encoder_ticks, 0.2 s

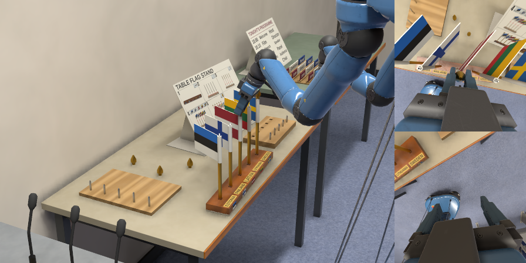R joints 20 21 95 0 -115 -20, 518 -373 1033, 0 0 -100, 0 -100 0, 94. L joints -26 31 80 -17 -93 41, 641 11 1065, 39 14 -91, 32 -95 -1, 23. Torso joints 817. Base. Camera -639 1588 1865, 63 -66 -40, -73 -69 -1
2273,2282,3125,2048,738,1823,94,1748,2404,2953,1851,985,2520,23,817,0,0,2048

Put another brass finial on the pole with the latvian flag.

2272,2283,3126,2048,737,1824,94,1764,2391,2976,1896,1001,2399,0,817,0,0,2048
